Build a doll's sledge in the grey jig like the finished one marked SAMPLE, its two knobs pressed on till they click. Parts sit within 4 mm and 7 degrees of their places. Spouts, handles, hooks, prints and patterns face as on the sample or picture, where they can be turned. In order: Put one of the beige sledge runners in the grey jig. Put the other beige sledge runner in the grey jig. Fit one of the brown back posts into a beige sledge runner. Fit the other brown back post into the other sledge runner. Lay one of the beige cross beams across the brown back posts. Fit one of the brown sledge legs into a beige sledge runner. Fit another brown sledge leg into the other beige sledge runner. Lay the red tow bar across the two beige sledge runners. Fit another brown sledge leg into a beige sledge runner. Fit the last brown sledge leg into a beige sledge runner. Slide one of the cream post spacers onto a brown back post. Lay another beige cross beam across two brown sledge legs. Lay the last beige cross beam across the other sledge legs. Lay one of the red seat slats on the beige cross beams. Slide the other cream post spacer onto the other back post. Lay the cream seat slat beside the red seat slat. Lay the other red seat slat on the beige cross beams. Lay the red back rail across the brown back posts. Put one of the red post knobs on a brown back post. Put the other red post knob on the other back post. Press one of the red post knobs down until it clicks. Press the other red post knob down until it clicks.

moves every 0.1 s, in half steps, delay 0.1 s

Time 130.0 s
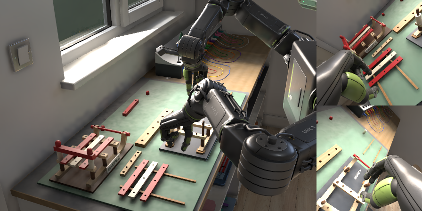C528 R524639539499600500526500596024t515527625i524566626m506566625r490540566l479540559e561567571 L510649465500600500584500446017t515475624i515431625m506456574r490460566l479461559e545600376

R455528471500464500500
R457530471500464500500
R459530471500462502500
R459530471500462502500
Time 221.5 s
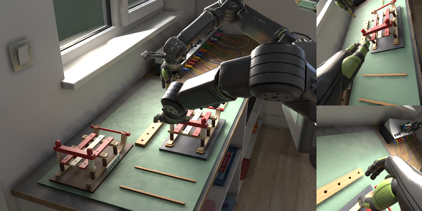C528 R504650565500600500489500599046t515516624i524577625m506577625r490541566l478539559e564578584 L510649467500600499511499401030t556397574i527357597m504347602r483355598l460377585e550564391

hold
hold
hold
hold
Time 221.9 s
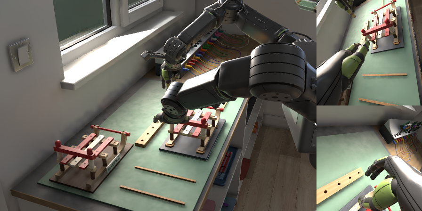C528 R504650565500600500489500599046t515516624i524577625m506577625r490541566l478539559e564578584 L510649467500600499511499401030t556397574i527357597m504347602r483355598l460377585e550564391

hold
hold
hold
hold
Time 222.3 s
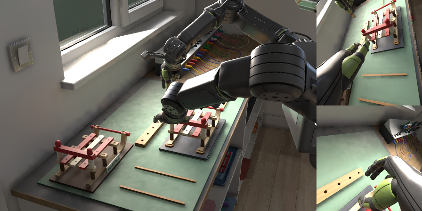C528 R504650565500600500489500599046t515516624i524577625m506577625r490541566l478539559e564578584 L510649467500600499511499401030t556397574i527357597m504347602r483355598l460377585e550564391

done
